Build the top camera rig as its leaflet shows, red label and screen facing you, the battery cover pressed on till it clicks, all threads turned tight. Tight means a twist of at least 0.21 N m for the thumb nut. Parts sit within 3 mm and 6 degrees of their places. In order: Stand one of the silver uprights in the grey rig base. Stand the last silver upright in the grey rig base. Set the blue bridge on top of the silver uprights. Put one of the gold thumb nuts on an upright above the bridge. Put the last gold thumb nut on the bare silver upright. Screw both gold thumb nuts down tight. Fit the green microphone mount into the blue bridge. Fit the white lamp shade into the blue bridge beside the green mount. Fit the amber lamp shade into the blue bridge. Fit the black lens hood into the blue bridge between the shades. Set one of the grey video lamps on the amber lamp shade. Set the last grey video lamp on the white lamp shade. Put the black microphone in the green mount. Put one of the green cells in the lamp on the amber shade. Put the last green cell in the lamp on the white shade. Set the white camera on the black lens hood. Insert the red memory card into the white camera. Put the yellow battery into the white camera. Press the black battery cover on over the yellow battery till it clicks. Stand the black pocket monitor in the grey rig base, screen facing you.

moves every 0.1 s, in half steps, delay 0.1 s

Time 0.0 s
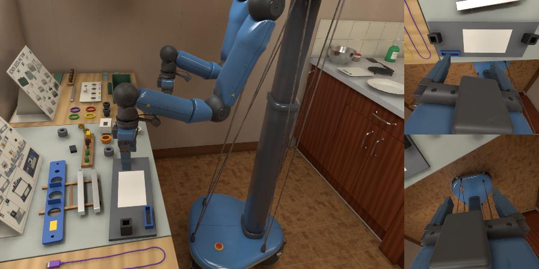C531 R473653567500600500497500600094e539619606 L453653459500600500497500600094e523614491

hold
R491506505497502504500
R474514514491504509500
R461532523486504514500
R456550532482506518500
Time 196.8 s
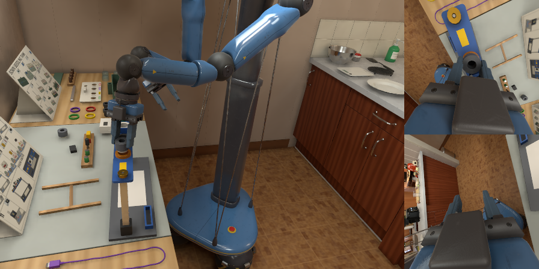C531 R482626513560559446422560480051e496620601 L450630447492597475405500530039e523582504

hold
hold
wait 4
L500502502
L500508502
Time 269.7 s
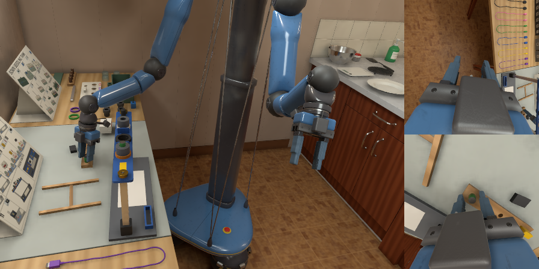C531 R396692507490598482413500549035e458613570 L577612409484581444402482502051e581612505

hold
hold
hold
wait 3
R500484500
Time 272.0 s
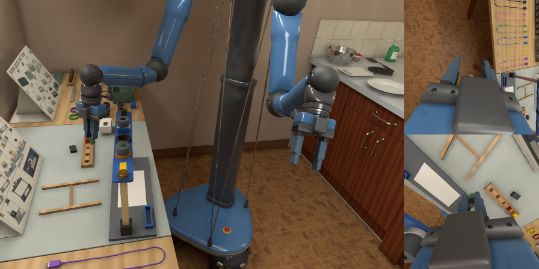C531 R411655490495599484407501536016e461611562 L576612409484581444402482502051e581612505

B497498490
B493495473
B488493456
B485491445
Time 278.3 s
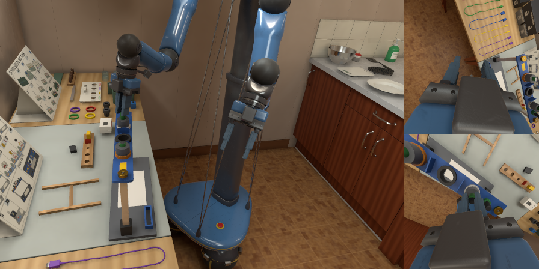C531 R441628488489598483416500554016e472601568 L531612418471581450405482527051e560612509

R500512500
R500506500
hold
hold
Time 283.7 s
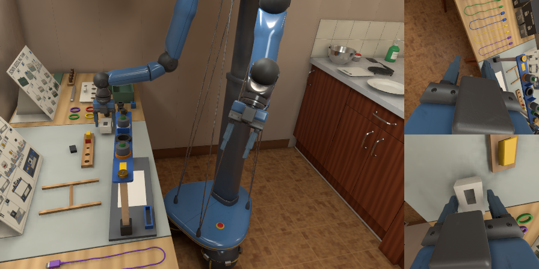C531 R398692577500600500402500480070e469617611 L531612418471581450405482527051e560612509

R500500500500500500460
hold
R500498502500500500460
R500498502500500500490
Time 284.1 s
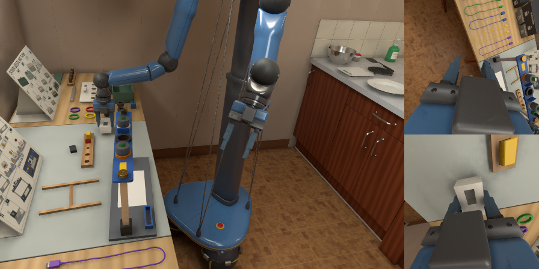C531 R398692577500600500402500480051e469617611 L531612418471581450405482527051e560612509

R500498500500500500490
R500498500500500500490
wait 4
R499470496
R500442488
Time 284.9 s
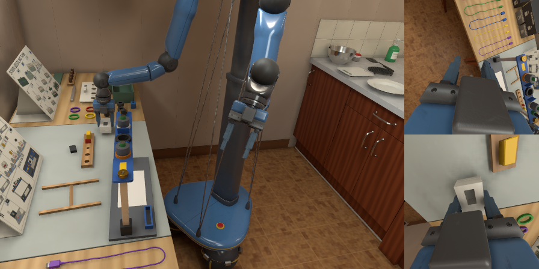C531 R398692577500600500402500480051e469617611 L531612418471581450405482527051e560612509

R505430463
R510430438
R512436420500498498500
R512446410
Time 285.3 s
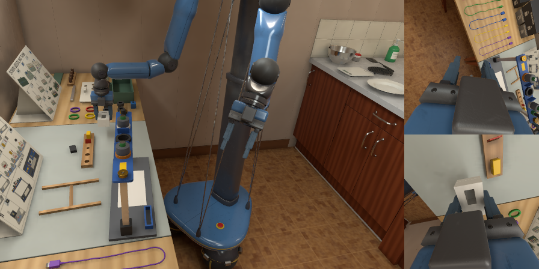C531 R400675565500600500402500480051e468616607 L531612418471581450405482527051e560612509

R514450405
R516452407
R518454407500498500500
R520452409
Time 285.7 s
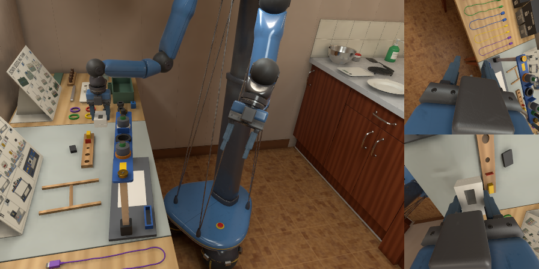C531 R403665544500600501402500479051e463613597 L531612418471581450405482527051e560612509

R523450410
R523446410
R521444413
R519440415498498502500
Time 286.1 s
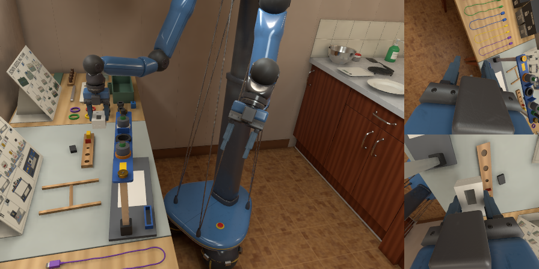C531 R408654524500600501402500478051e459607584 L531612418471581450405482527051e560612509

R522438419
R524436420498500502500
R524432422
R524430424498500502500
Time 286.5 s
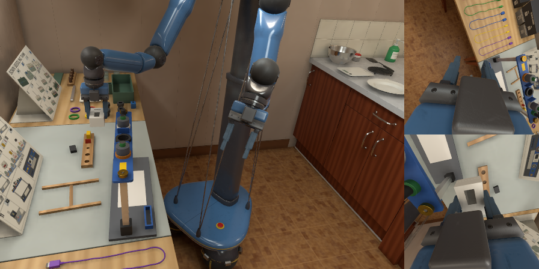C531 R413640506499600500402499478051e457598571 L531612418471581450405482527051e560612509

R527430426
R531430427498500502500
R537430429
R543434430
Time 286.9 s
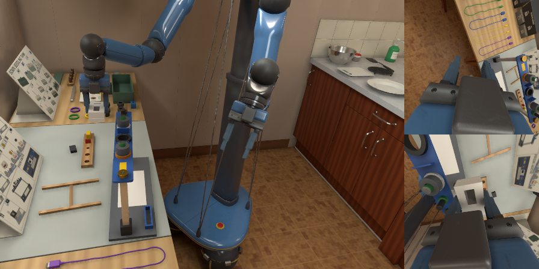C531 R420625490497600499402497478051e458588559 L531612418471581450405482527051e560612509

R553442430
R562454431
R572476436500502498500
R578496445499502496500
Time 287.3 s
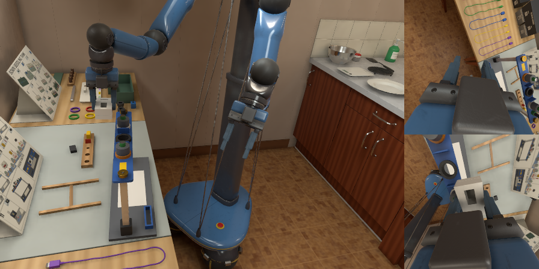C531 R433616475498600500402498479051e462576548 L531612418471581450405482527051e560612509

R569518459499500496500
R553530473
R532534486500500498500
R516530496
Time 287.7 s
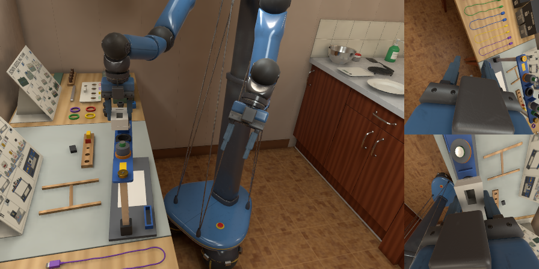C531 R446622468499600500402499479051e468574544 L531612418471581450405482527051e560612509

R504518499
hold
hold
hold
hold
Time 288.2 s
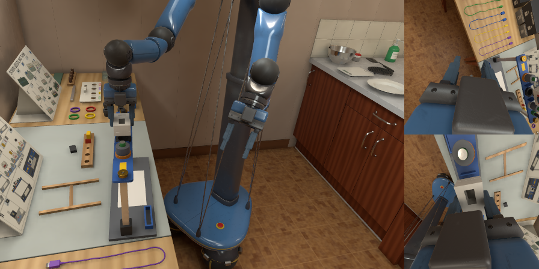C531 R446624468500600500402500479051e468574545 L531612418471581450405482527051e560612509

R500498502502500500500
hold
hold
hold
hold
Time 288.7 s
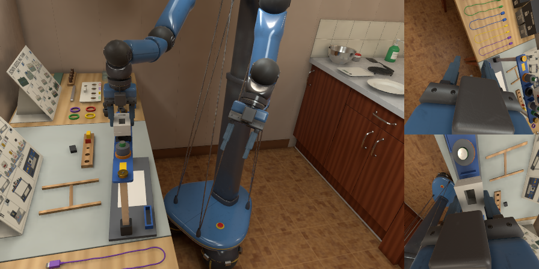C531 R446624468500600501402500479051e468573544 L531612418471581450405482527051e560612509

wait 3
R502506500
R502514500
R502516500
R502516502498502502500
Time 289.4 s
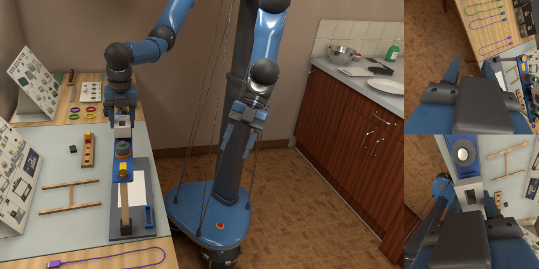C531 R446627468500600501402500479051e468574544 L531612418471581450405482527051e560612509

R500512502
R500510502500500500500
R500510500
R500512500
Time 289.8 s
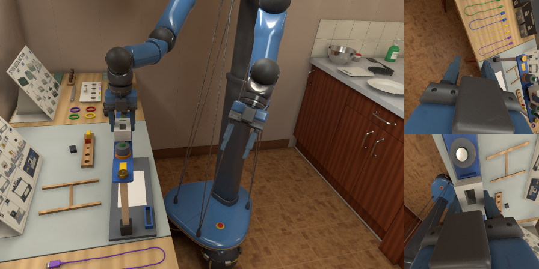C531 R446630468499600500402500479051e468575545 L531612418471581450405482527051e560612509

R500512500
R500512502
hold
hold
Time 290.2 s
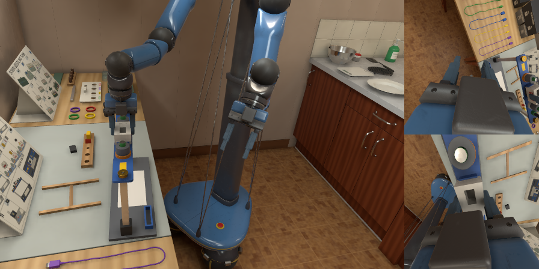C531 R446633468500600500402500479051e468575545 L531612418471581450405482527051e560612509

R500502500500500500510
hold
hold
hold
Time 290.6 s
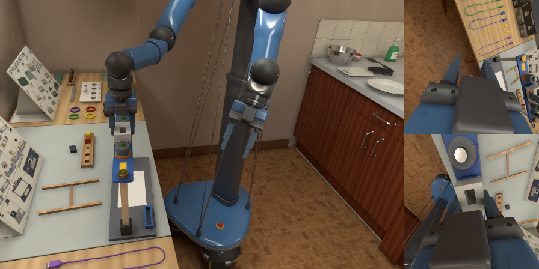C531 R446633468500600500402500479051e468574545 L531612418470581450405482527051e560612509

hold
hold
R502498502
hold
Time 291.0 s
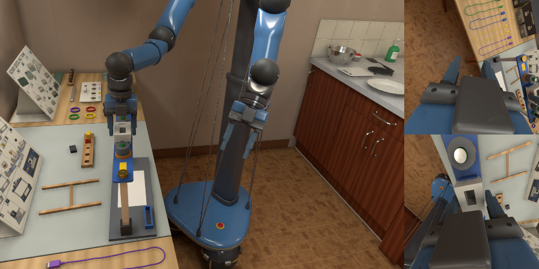C531 R446633468500600500402500479061e468574545 L531612418471582450405482527051e560612509

hold
hold
R498464500
R494432503500502500460
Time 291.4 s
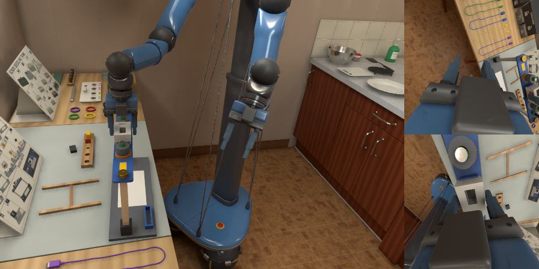C531 R446630468500600500402500479061e468575545 L531612418471581450405482527051e560612509

R470432520500514500460
R447452541502526500460
R431482557502532498500
R426510564502536498468
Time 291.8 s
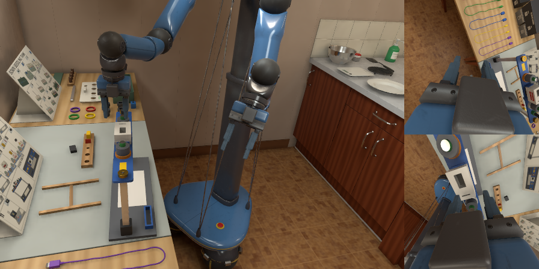C531 R439619474500600500400500492044e465576547 L531612418470581450405482527051e560612509

R426528568502538500500
R432534569502538500500
R443540574502536500500
R452546577502536502500
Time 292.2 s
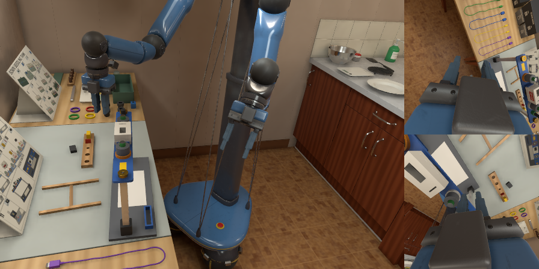C531 R423626489501600501402501521019e458585556 L531612418471581450405482527051e560612509

R460556578502538502500
R464566577502538502500
R463570571503536504500
R460570562501536504500
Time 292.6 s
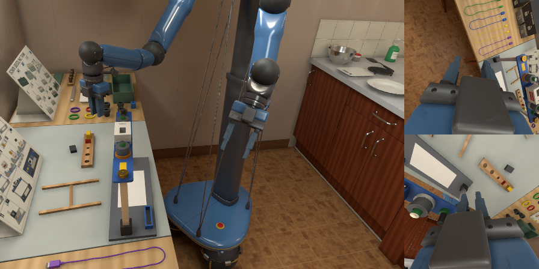C531 R413641507500600503414499551019e456598571 L531612418470581450405482527051e560612509

R457568556500538502500
R455566554500538500500
R453562555500538500500
R453562557498536502500
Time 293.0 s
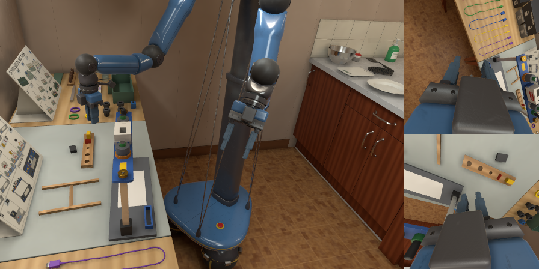C531 R403656519500600503432498573019e454602579 L531612418470581450405482527051e560612509

R455560556498536502500
R459562558498538500500
R461564558498538500500
R463564557498536502500
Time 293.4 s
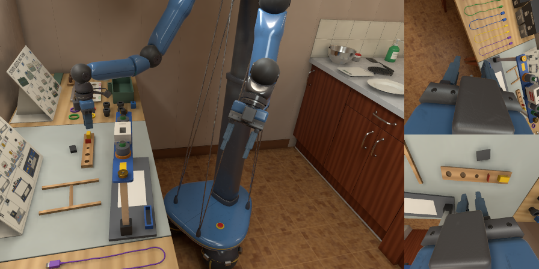C531 R393670532501600501456499590019e451604585 L531612418470581450405482527051e560612509

R470562550498530502500
R477558541498524500500
R486546528500516500500
R492534517500510500500
